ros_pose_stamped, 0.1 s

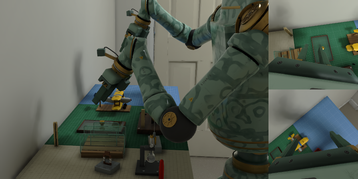R 452 -426 235, 41 -20 -89, -44 -90 -1, 110. L 510 19 127, 57 -18 -80, -38 -92 -7, 35. Base. Camera 324 1059 429, 7 -97 -25, -100 -7 1
right_pose: {position: {x: 0.4523, y: -0.4265, z: 0.2349}, orientation: {x: 0.947, y: -0.222, z: 0.229, w: 0.050}}
right_gripper: {position: 0.1100}
left_pose: {position: {x: 0.5104, y: 0.0187, z: 0.1271}, orientation: {x: 0.930, y: -0.195, z: 0.311, w: 0.029}}
left_gripper: {position: 0.0354}
base: {forward: 0.0000, left: 0.0000, turn_left: 0.000}

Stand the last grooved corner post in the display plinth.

left_pose: {position: {x: 0.5398, y: 0.0428, z: 0.1274}, orientation: {x: 0.938, y: -0.115, z: 0.327, w: 0.007}}
base: {forward: 0.0001, left: 0.0000, turn_left: 0.000}
